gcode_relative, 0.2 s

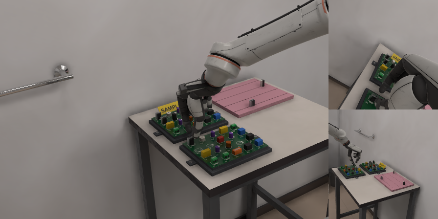R 572 221 68, 3 2 -100, 100 -3 3, 4, tips 20 48 176, 22 85 178, 10 63 91, -15 60 81, -32 59 74. Base. Camera -331 739 654, 81 -39 -44, -46 -88 -8

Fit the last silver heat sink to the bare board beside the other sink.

G91 G1 X11.5 Y-34.1 Z7.4 A-0.1 B0.0 C0.3 S4.8
M100 (thumb) 1.0 -0.3 0.1
M100 (index) 0.2 1.2 -0.4
M100 (middle) -0.9 0.5 1.5
M100 (ring) 1.1 -3.6 4.4
M100 (little) -0.1 -0.8 2.9
